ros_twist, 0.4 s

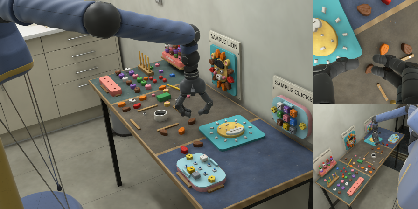R 525 -810 877, -1 0 -100, -63 77 0, 28, tips 0 -26 159, 15 24 161, -15 24 161. Base. Camera -620 -1880 1735, 59 67 -45, 71 -70 -11

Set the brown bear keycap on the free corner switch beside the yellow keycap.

twist: {linear: {x: 0.199, y: 0.187, z: 0.001}, angular: {x: 0.01, y: 0.00, z: -0.52}}
gripper: {position: 0.028}
thumb: {thumb_x: 0.000, thumb_y: 0.000, thumb_z: 0.000}
index: {index_x: 0.000, index_y: 0.000, index_z: 0.000}
middle: {middle_x: 0.000, middle_y: 0.000, middle_z: 0.000}
cmd_vel: {linear: {x: 0.000, y: 0.000}, angular: {z: 0.000}}
